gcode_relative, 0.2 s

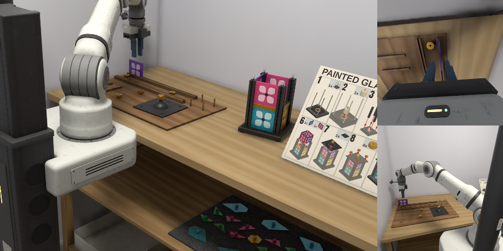R 646 434 119, 3 0 -100, 100 -1 3, 23. Base. Camera -669 -1005 626, 70 60 -39, 67 -74 6

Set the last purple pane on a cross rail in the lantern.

G91 G1 X-0.4 Y-0.6 Z-9.4 A-0.1 B-0.5 C0.1 S23.1
